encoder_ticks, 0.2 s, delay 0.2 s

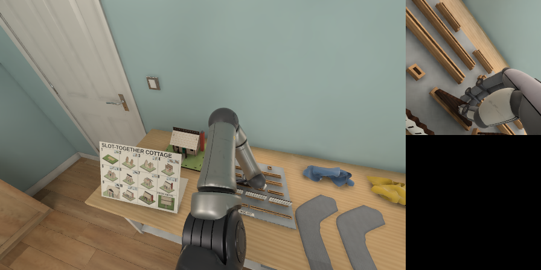R joints -27 112 84 118 -34 52 42, -42 -528 51, 0 0 -100, 0 -100 0, 0, tips 13 32 104, 20 44 105, 6 44 105, -8 34 51. Torso joints 831. Base. Head -75 40. Camera 71 -85 714, 20 -74 -64, -96 -27 0
1740,3327,3007,3389,1656,2640,2525,0,13,32,104,20,44,105,6,44,105,-8,34,51,831,0,0,2048,1200,2503

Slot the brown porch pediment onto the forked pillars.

1725,3423,2964,3445,1575,2636,2602,0,14,43,100,19,39,103,5,37,102,-8,34,49,831,0,0,2048,1201,2503
